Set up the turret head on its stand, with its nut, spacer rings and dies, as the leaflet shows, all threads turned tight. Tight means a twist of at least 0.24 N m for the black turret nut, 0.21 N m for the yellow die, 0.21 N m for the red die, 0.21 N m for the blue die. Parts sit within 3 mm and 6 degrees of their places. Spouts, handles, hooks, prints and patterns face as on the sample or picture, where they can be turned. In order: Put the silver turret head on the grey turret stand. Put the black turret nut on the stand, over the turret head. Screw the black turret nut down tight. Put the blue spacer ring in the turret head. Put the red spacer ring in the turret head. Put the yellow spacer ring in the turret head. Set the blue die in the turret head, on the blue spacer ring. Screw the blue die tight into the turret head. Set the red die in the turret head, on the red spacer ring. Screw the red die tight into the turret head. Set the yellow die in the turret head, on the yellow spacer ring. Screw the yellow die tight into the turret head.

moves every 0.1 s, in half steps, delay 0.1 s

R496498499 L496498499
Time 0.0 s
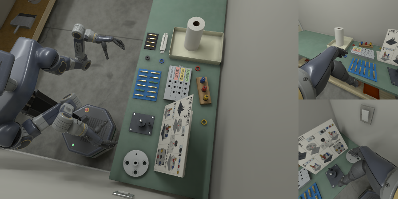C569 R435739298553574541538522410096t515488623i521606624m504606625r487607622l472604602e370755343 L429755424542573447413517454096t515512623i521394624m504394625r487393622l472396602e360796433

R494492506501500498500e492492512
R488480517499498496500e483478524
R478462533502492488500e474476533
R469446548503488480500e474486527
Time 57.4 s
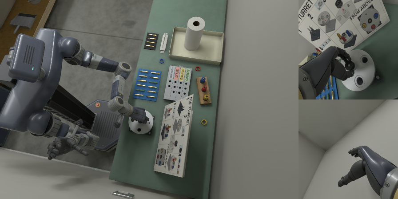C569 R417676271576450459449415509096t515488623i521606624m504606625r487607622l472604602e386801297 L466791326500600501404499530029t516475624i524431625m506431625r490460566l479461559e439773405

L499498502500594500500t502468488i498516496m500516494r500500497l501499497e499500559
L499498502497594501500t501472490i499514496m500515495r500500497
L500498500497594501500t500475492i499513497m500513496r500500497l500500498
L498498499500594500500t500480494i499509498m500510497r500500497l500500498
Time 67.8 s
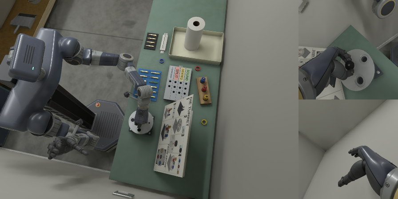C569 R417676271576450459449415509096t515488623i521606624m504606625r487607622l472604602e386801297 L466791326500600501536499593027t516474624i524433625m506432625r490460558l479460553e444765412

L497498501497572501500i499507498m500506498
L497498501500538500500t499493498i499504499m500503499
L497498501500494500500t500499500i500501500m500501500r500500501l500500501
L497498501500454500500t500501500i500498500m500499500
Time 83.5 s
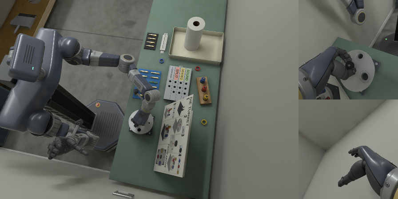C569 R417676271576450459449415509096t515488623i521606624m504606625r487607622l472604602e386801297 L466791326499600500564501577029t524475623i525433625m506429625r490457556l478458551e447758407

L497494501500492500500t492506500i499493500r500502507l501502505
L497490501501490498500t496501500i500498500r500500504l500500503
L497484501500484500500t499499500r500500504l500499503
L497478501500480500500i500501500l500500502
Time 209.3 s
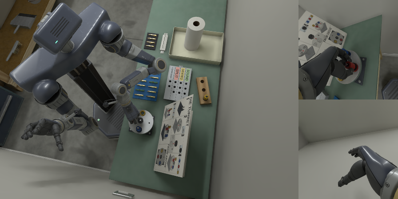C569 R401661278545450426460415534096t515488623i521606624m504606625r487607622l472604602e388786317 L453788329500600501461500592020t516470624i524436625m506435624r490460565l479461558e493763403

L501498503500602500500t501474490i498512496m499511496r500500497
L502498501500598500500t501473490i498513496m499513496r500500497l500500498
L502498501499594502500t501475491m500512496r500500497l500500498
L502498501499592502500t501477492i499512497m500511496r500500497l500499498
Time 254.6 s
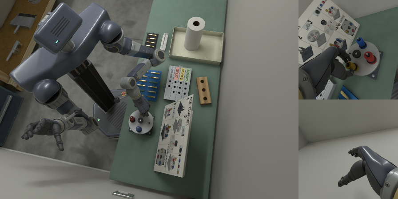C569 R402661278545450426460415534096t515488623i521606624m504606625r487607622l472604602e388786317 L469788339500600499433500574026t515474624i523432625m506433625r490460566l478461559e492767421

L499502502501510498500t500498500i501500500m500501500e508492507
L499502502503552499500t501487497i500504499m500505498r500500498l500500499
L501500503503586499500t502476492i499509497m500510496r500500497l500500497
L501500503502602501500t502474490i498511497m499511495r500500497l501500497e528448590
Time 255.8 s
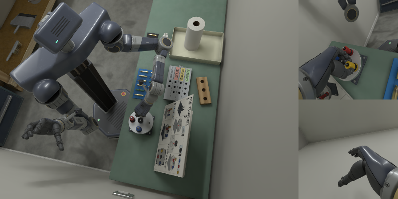C569 R402661278545450426460415534096t515488623i521606624m504606625r487607622l472604602e388786317 L469788339500600501582499557019t517470624i524436625m506436625r490460558l479460553e504749428

L499500497500612500500t496492498i499502499m500504499r500499499l500499499e508470395
L498498499499610502500t496494498i499501499m500503499r499499499
L498498499499592502500m500504498e495468410
L497498497500568500500t498495499m500504499r500499500
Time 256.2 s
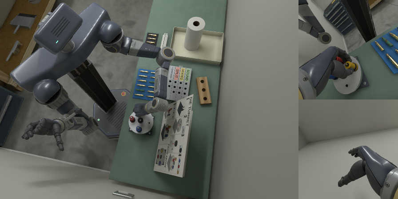C569 R402661278545450426460415534096t515488623i521606624m504606625r487607622l472604602e388786317 L469788339500600500598500480020t515471624i523436625m506435625r490459557l478459551e505743407

L496498499500522500500t500498500i500501500m500502500
L496498499500474500500t501500500i500500501m500499500r501500500
L497498501500432500500t501501500i500498500m500498500r500501500e507518560
L499498502500406500500t500502500i500497500m500496500
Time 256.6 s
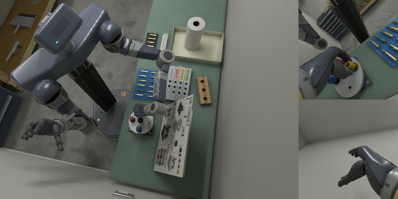C569 R401661278545450426460415534096t515488623i521606624m504606625r487607622l472604602e388786316 L469788339501600500597499478022t515472625i524435626m506435625r491458557l478459551e505741402

L499498504500394500500t500503499i500496499m500495500e499530601
L497498503499392502500t500503500i500497500
L497498501499394502500t500503500i500499500r500500503l501502502e488520591
L498498499500394500500i500499500l500502506
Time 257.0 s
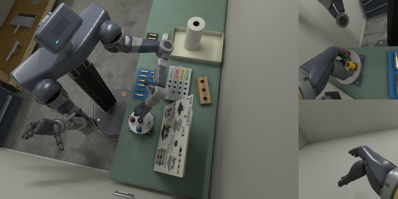C569 R402661278545450426460415534096t515488623i521606624m504606625r487607622l472604602e388786317 L469788339500600500584500555030t515475624i524431625m506430625r490459557l478459551e505748423

L497500501500398500500r499499505e478526558
L496500501500404500500r500501505l500500503
L497498501500406500500r500501505l501500502
L498498499498406499500l501500502
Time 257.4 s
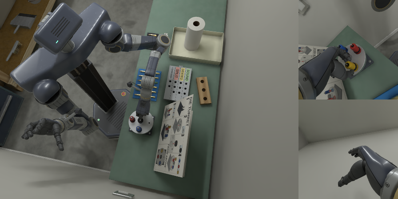C569 R402661278545450426460415534096t515488623i521606624m504606625r487607622l472604602e388786316 L469788339500600501523499597032t515476624i524430625m506429625r490460563l478461557e501752435

L501498498498402499500
L501498498500396500500
L500500500501398498500t500495500i500503501m500505500l500500501
L499500502501416498500
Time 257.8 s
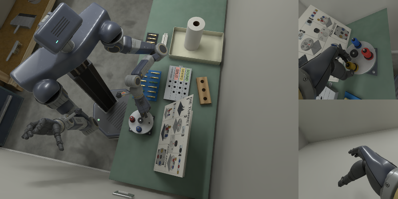C569 R402661278545450426460415534096t515488623i521606624m504606625r487607622l472604602e388786316 L469788339499600499450500587031t515476624i524430625m506430625r490460566l479461559e496762428

L499500502501446498500t500495500i500504500m500505500
L499500502503494499500t500496499m500501499
L499502502503540499500t501486496i499506498m500505498r500499498l500500498
L501502503503578499500t502478492i499510497m500509496r500500497l501500497e525464581
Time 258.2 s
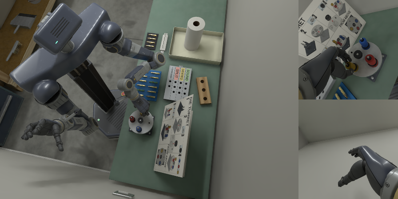C569 R401661278545450426460415534096t515488623i521606624m504606625r487607622l472604602e388786316 L468788339500600500431500573023t515472624i524434625m506435625r490460566l479461560e492767416

L501500503500600500500t502477492i499510497m500510496r500500497
L502500501500604500500t501477491m500510496r500500497l501499497
L502500501500602500500t500478492r500500497
L502500501500598500500t500479492r500500497l500500498
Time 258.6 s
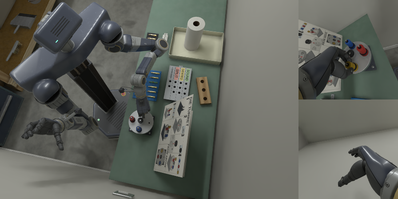C569 R402661278545450426460415534096t515488623i521606624m504606625r487607622l472604602e388786317 L468788339501600501497499600018t517469623i524437624m506435624r490460562l479460556e498758433

L501500498499596502500t500481493i498508497r500500497l500500498e530444493
L501498498499596502500t499482494i498507498m499509497l500500498
L501498498499598502500t499483494i499506498m499508497r500499497l500499498
L501498498499602502500t499484495i499505498m500507497l500499498
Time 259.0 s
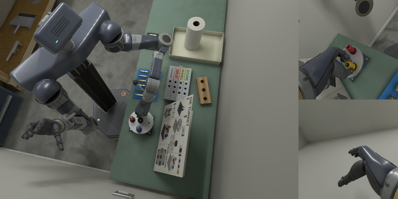C569 R402661278545450426460415534096t515488623i521606624m504606625r487607622l472604602e388786317 L469788339501600501564499577019t517469624i523437624m506435624r490460559l479460553e504747433

L501498498500606500500t499485495e514480410
L499498497500610500500i499506498r499499499l500499499
L497498497499612502500t499482494i499508498m500509497e505460394
L496498499499600502500t499479492i499510497m499511496r500498499
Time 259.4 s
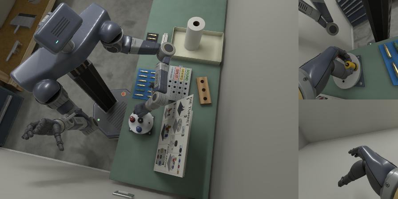C569 R402661278545450426460415534096t515488623i521606624m504606625r487607622l472604602e388786317 L469788339501600500600499506019t517469623i523436624m506435624r490459556l478459551e506743415

L496496499500578500500t499478492e491470421
L496496499500552500500t499477492i498510497m500512496
L496496499500524500500t499478492
Lt498479492m500511496
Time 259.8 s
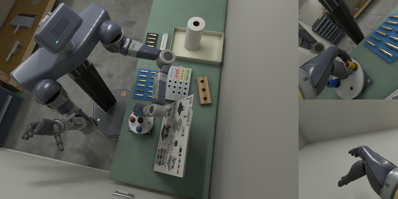C569 R402661278545450426460415534096t515488623i521606624m504606625r487607622l472604602e388786317 L469788339501600500590499457018t517469624i524437624m506435624r490457556l478458551e505737399

Lt498481493i499509497m499510496r499500500
Lt498482494i499508498
L496498499499492502500t499490497i499504499m500506498
L496498499499472502500t500499500i499500500m501501500r501500500
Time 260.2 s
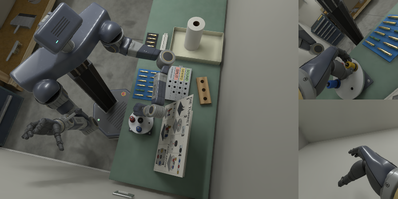C569 R402661278545450426460415534096t515488623i521606624m504606625r487607622l472604602e388786317 L469788339501600500590499457019t516469624i524437625m506435624r490457556l478458551e505737398

L496498499500446500500t500501500i500499500m501499500e509510548
L496498499500420500500t500502500i500497500m500497500
L497498501500406500500t500503500i500497500m500496500e507520589
L497498501498402499500m500498500
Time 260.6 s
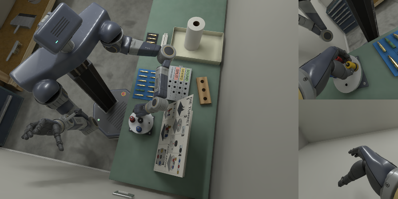C569 R401661278545450426460415534096t515488623i521606624m504606625r487607622l472604602e388786317 L469788339500600500600500504024t516473624i524434625m506433625r491457556l478458551e507740408

L497498503498400499500i500500499e495514594
L497498503499400502500t500502500i500499500m500499500r500502503l500500502
L499498502499402502500t499502500r499502506l500501503e492500573
L497500501500406500500i500498501r499502506l501503504e487512550
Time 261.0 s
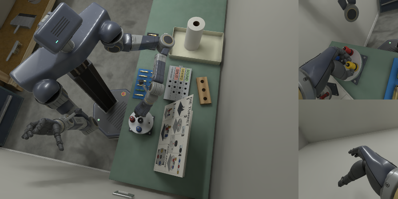C569 R401661278545450426460415534096t515488623i521606624m504606625r487607622l472604602e388786317 L469788339500600500570499572028t516475624i523432624m506431625r491459558l478458552e506743428

L496500501500410500500r500500502l501502505e468560531
L498498499498408499500i500499500r500500502l500500503e463578510
L501498498498406499500t500501500i500499500r500500502l500500503
L500500500500404500500
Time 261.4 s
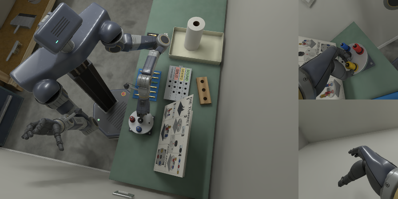C569 R402661278545450426460415534096t515488623i521606624m504606625r487607622l472604602e388786317 L469788339500600500507500600030t515476624i523431625m506430625r490459562l478460557e500752436

L500500500500406500500t500497500i500503500m500503500r500500503l501501502
L500498500501422498500t500496500i500504500m500504500
L500500500503446499500m500504500l500500501
L499502502503490499500t500497500i500504500m500504500
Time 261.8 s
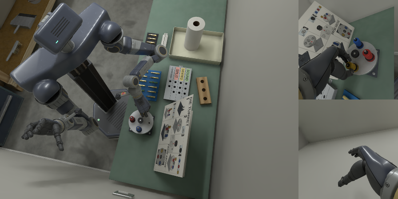C569 R402661278545450426460415534096t515488623i521606624m504606625r487607622l472604602e388786316 L469787339500600499447501585025t515473624i524433625m506433625r490460566l479461559e495763425

L499502502501532498500i500501500m500501500e510480531
L499500502501568498500t501484495i499506498m500506497r500500498l500500498
L501502504503590499500t502471490i498512496m499512495r500500497l501500497
L501500503500596500500t502470488i498513496m499513494
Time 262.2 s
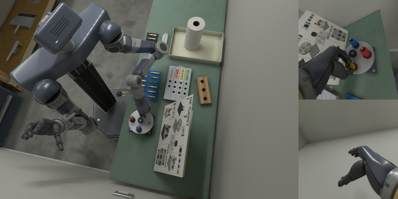C569 R401661278545450426460415534096t515488623i521606624m504606625r487607622l472604602e388786317 L468788339500600500476500597020t516471624i523437624m506436624r490460565l479461559e497760429

L502498501500594500500i498513496m499514494r500500497l501499497
L503498499500592500500t501475490m500514495r500500497
L503498499499590502500t500478492i499511497m500512496l500500498
L501498498499594502500t499480493i499510497m500510496r500500497l500500498
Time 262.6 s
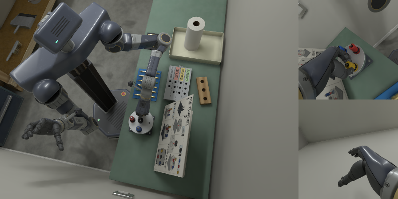C569 R401661278545450426460415534096t515488623i521606624m504606625r487607622l472604602e388786317 L469788339501600501545499589018t517469624i523437625m505436624r490460561l479460555e502749435

L501500498500598500500t498483495i499508498m500508497l500500498
L501500498500600500500t497486496i499506498m501507498r500499497l500499498
L499498497500602500500t497489497i499505499m501505499l500499498
L499500497500602500500t496491497i499504499m500505498e505476400
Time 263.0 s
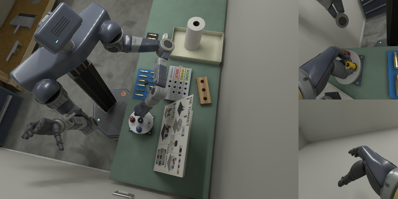C569 R402661278545450426460415534096t515488623i521606624m504606625r487607622l472604602e388786317 L469788339501600500593499536019t517470624i524437625m506436625r490459558l479460553e505746423

L499500497500602500500t497492498i499503499m500504499r499499499l500499499
L498498499500588500500t497493498l500499499e494470411
L498498499500568500500i500503499m500505498
L496498499500530500500t499496499i500502500m500502499
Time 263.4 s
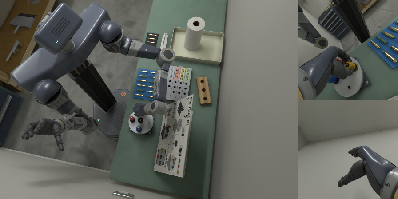C569 R402661278545450426460415534096t515488623i521606624m504606625r487607622l472604602e388786317 L469788339500600500595499468020t516471624i523436625m506435625r490458557l478458551e506740403

L496498499500486500500t501500500i500500501m499500500r501500500l500501501
L498500499500446500500t500501500i500498500m500498500e506514544
L497500501500420500500t500503500i500497500m500497500
L497498501500408500500t500504500i499497499m500496500e504522586
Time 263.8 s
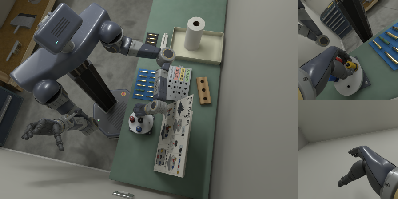C569 R401661278545450426460415534096t515488623i521606624m504606625r487607622l472604602e388786317 L469788339501600500599499488023t516472624i524434626m506434625r491458557l478459552e506741404

L497498501499406502500
L499498504499406502500t500502500i500498500r499501502l501500502e493518588
L499500504500404500500t499501500
L497498501500406500500i501498500r500501506l501501505
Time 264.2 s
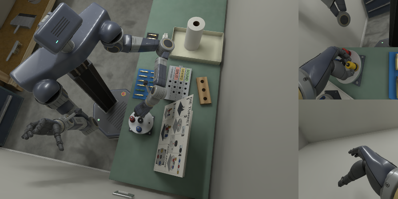C569 R402661278545450426460415534096t515488623i521606624m504606625r487607622l472604602e388786317 L469788339500600500582499557030t516476624i523431625m506431625r490459558l478459553e505745424

L496498501500408500500i500499500r500501504l500501503
L496500501500410500500l500500503e479530535
L498500499498410499500r500500502l500500502e472552514
L500498500500406500500r500500502
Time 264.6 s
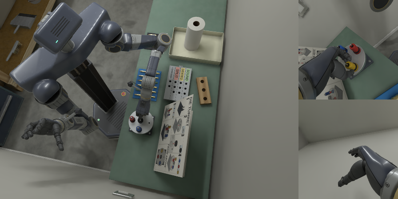C569 R402661278545450426460415534096t515488623i521606624m504606625r487607622l472604602e388786317 L469788339500600500527500596031t515476624i524430625m506431625r490460562l478460557e502749436

L500498500500404500500r500500502
L500500500500404500500r500500502l500500501
L500500500501404498500r500500502
L500500500501412498500t500495500i500504500m500505500l501501501e488524405
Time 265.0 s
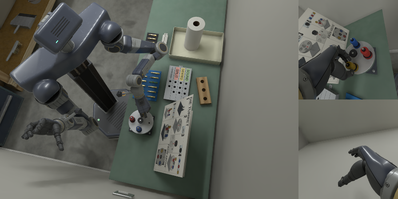C569 R402661278545450426460415534096t515488623i521606624m504606625r487607622l472604602e388786317 L469788339499600500456500590031t515476624i523430625m506431625r490460565l478460559e496761429

L497500501501432498500
L499500502503456499500i500505500m500505500
Lt500501500i500505500m500504500
L499500502501506498500t500495499i500502500m500503499
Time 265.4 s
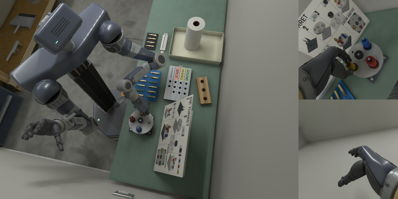C569 R401661278545450426460415534096t515488623i521606624m504606625r487607622l472604602e388786317 L469788339500600500422500562023t515473625i523435625m506435626r490460566l479461560e493766413

L499500502501528498500t502478493i499508497m500509496r500499498l500499498
L499500502502550501500t504464485i498515494m500515492r500500497l500500497e521476556
L499500502500574500500t504463483i498516493m499517491r500500497
L499498502500590500500t503464484m499517492r500500497l501500497
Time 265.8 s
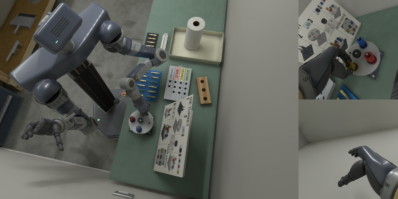C569 R401661278545450426460415534096t515488623i521606624m504606625r487607622l472604602e388786317 L469788339500600501442500581018t516470624i524438625m506437625r490460564l479461557e495764419

L499498502500596500500t503466485i497515495r500500497e525444576
L502498501500596500500t502468486i497514495m501516493r500500497l501499498
L500498500499594502500t502471488i497512496m501515494r500500497l500500498
L500500500499592502500t501474490i498511496m500513494l500500498
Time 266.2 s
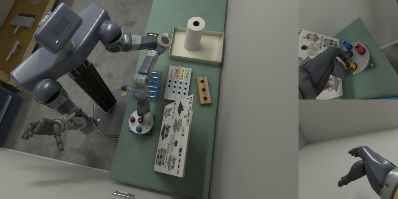C569 R402661278545450426460415534096t515488623i521606624m504606625r487607622l472604602e388786317 L469788339501600501510499599018t516469624i524438625m506437625r491460560l479460554e501752435

L500500500497592501500t501476491i498510497m499512495r500499497l500500498
L500498500498592499500t500479493i498509498m499511496l500499498
L501498498500594500500
L499500497500596500500t500480494i498509497r499499499l500499499
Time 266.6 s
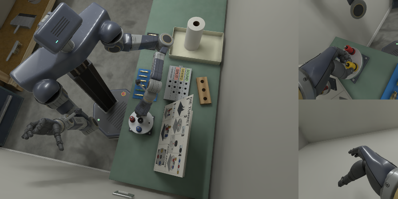C569 R402661278545450426460415534096t515488623i521606624m504606625r487607622l472604602e388786317 L469788339501600500572499569018t516470624i524437625m505436625r491459557l479460552e504745432

L499500497500596500500t500481494m501510496l500499499
L498500499500596500500t499482494i499508497m501509496r499499499e505478405
L498498499502596501500r500499499
L498498499503590499500t499480493r500498499e494472407
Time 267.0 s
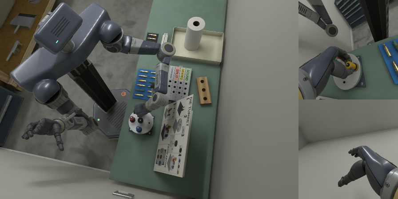C569 R402661278545450426460415534096t515488623i521606624m504606625r487607622l472604602e388786317 L469788339500600499600500504018t517470624i524437625m506437625r490458556l478459551e506743414

L497498501501574498500t499479493i498510497m500511496
L497498501500552500500t498477491i498511496m500511495
L497498503500526500500t496477491i498512496m500511495
hold
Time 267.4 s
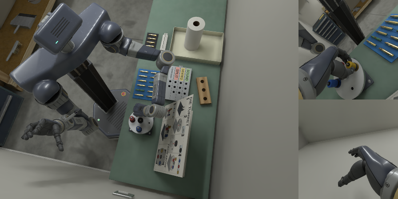C569 R401661278545450426460415534096t515488623i521606624m504606625r487607622l472604602e388786317 L469788339500600500590500457018t520469624i524436625m506438625r490457556l478459551e505739399

Lt494476491
hold
Lt495484495i499508498m500507497
L499498502500496500500t499496499i500502499m500502499
L499498502500488500500t500501500i500499500m500499500
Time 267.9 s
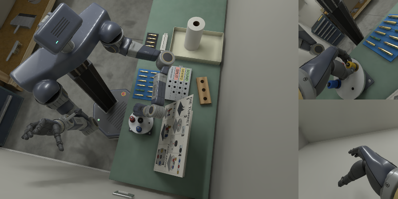C569 R401661278545450426460415534096t515488623i521606624m504606625r487607622l472604602e388786317 L469788339500600500590500457018t520470624i524436625m506437625r490457556l478459551e505738398

L499498504500472500500t500502500i500498500m500498500e507502523
L499500502500452500500t500503500i500497500m500497500
L499500502500428500500t500503500i500496500m500496500e509514566
L499498502500418500500
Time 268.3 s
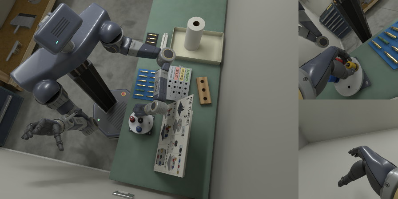C569 R401661278545450426460415534096t515488623i521606624m504606625r487607622l472604602e388786316 L469788339500600500599500484024t520473624i524433625m506434625r490457556l478459551e506740404

L499498504500430500500t498502500m500497500r500502504l500500502
L497498501500450500500t495495500i499504500m500504500r500503510l501502509
L498498499500474500500
Lr500501506
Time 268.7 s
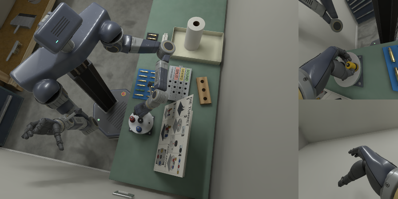C569 R402661278545450426460415534096t515488623i521606624m504606625r487607622l472604602e388786317 L469788339500600500595499531024t517473624i524433625m506434625r490460563l479460556e506743418

Lt499500500i500504500m500505500
L497500501t499497499i500500501m500501500
Lt501480494i499507498m500508497r500500498l500500499
Lt503465485i498514494m499514492r500500497l500500497
Lt505459480i497519492m499519490r500500497
